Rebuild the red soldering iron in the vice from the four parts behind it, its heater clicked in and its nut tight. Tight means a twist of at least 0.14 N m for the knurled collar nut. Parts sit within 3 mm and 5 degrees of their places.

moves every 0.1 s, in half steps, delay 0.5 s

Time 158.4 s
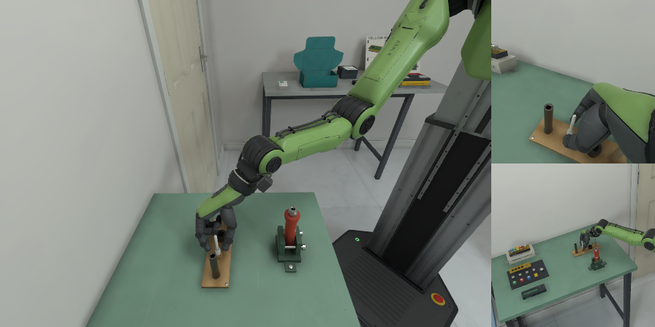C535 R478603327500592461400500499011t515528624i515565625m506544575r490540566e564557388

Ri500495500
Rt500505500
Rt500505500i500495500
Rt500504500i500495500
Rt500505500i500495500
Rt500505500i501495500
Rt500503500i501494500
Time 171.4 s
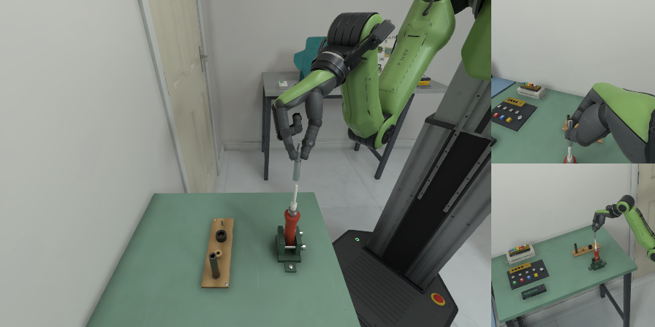C535 R518547332502585447400500497000t515537624i516555626m506545563r490542556e578564386

R502510501499498504500
R503518502499496507500
R503524502
R502524501
R500530500
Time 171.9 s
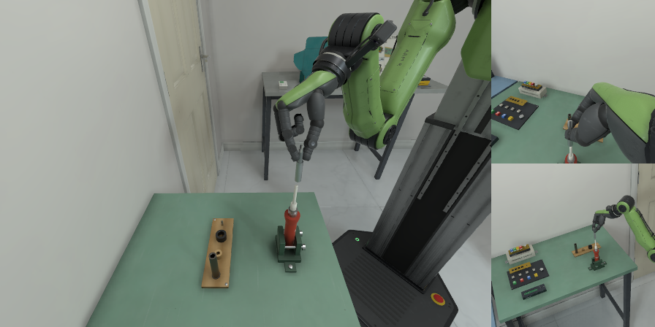C535 R518547332502585447400500497000t515537624i516555626m506545563r490542556e579564386

R500536500
R500536500
R500530500
R500516500
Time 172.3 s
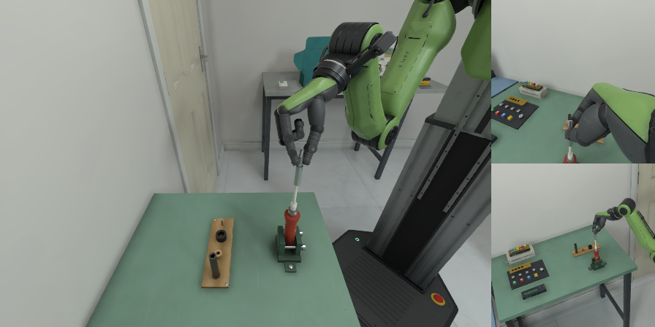C535 R518551332500585447400497495000t515537624i516555626m506545563r490542556e583567389

hold
R500500500
hold
Rt502508498i501492497
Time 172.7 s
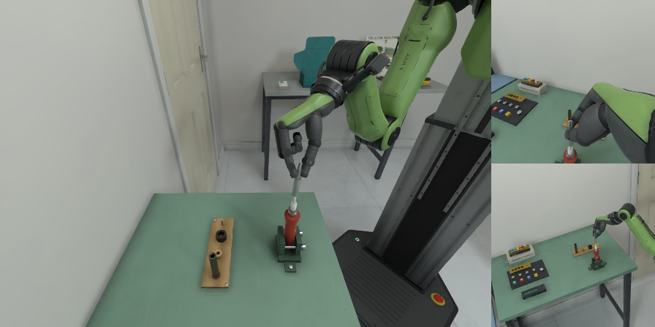C535 R518558332500585447400497495000t515537624i516555626m506545563r490542556e587569392

Rt501503499i501497499
Rt500499500i500501500
Rt500498500i500502500
Rt500497500i499503500
Rt500496500i499504500
Rt500492500i499509500m500498503r500499504
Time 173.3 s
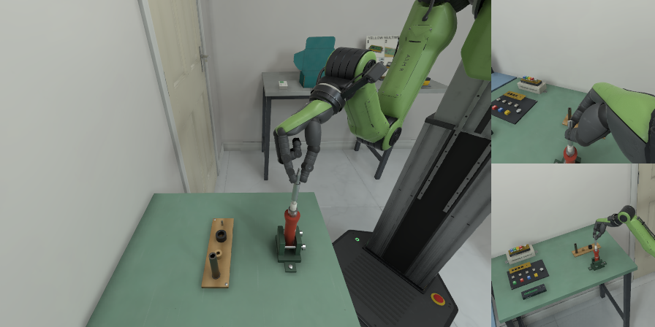C535 R518559332500585447400497495000t515537625i516555626m506545563r490542556e587569392

Rt500494500m500499503r500498506
Rm500499507r500498506
Rr500499505
Ri500500499m500500503r500500504
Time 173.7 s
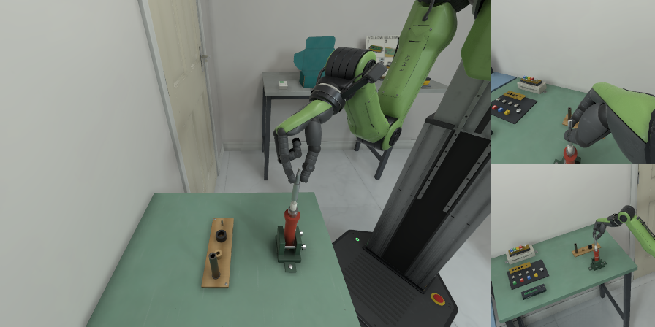C535 R518559332500585447400497495002t515535625i516558626m506545563r490542556e587569392

Rm500500502
R500498503m500500502
R501488508500502500500m500500502
R499472517500504500500m500500502
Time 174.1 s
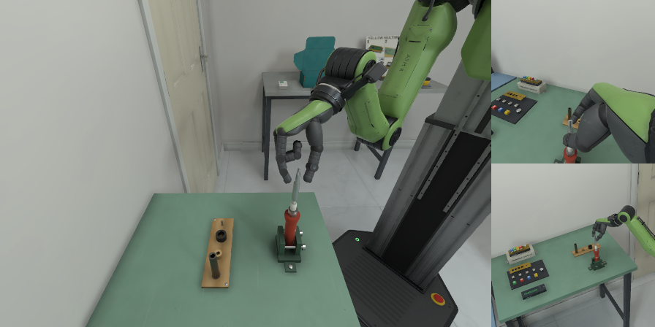C535 R518559332500585447400497495011t515528625i515566626m506544567r490540562e587569392

R495454526500508500500m500500502
R482444529500512500500t501498500i500501500
R448458508500514497500
R418484481501512496500t500498500i500502500
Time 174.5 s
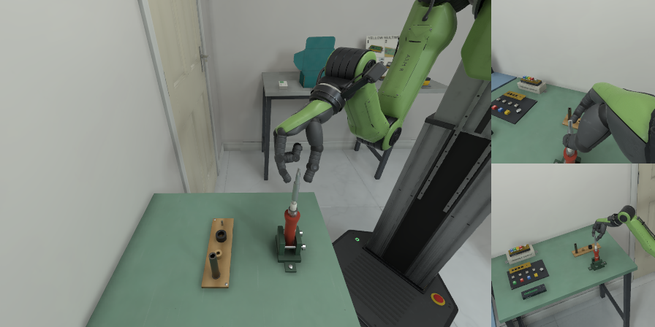C535 R518559332500585447400497495011t515528625i515566625m506543571r490540566e587569392

R406520467501508496500
R411548468502506497500
R427574473501504498500
R442592480
